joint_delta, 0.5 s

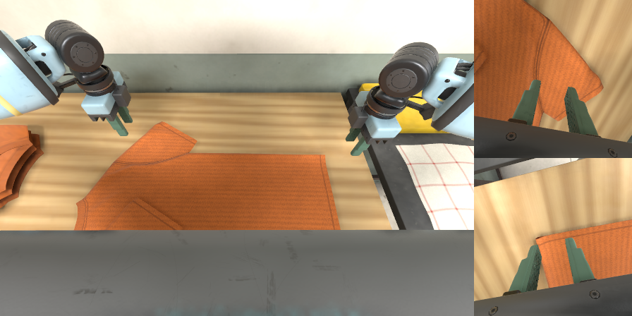R joints 93 55 -82 105 81 -89 -40, 470 -292 129, -1 -1 -100, -100 -1 1, 34. L joints 96 48 -82 92 82 -89 -46, 524 289 139, -1 0 -100, 100 0 -1, 34. Torso joints 466. Base. Head 0 57. Camera 145 0 571, 54 0 -84, 0 -100 0

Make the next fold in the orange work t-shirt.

R464428484426458539502500 L487351482257478549411500
